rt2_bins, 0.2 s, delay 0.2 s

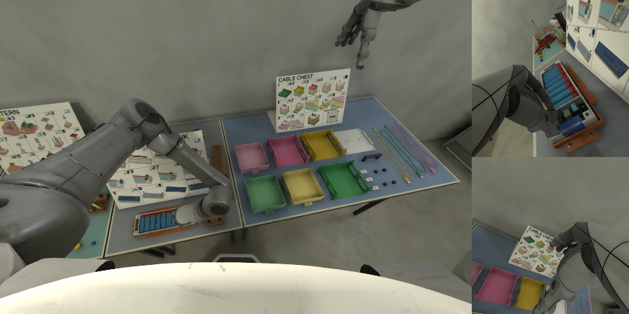R 630 -294 554, 0 0 -100, 100 0 0, 104, tips 9 -10 133, 25 112 135, 6 113 135, -11 113 131. L 331 209 40, -1 22 -98, 23 -95 -22, 0, tips 18 -40 122, 19 -61 124, 7 -48 73, -11 -45 66. Base. Camera 128 -1 785, 57 1 -82, 1 -100 0

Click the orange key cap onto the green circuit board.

0 128 128 128 128 128 128 0 128 128 128 128 128 128 128 128 128 128 128 128 128 128 128 128 128 128 255 128 128 128 128 128 128 128 128 128 128 128 128 128 128 128
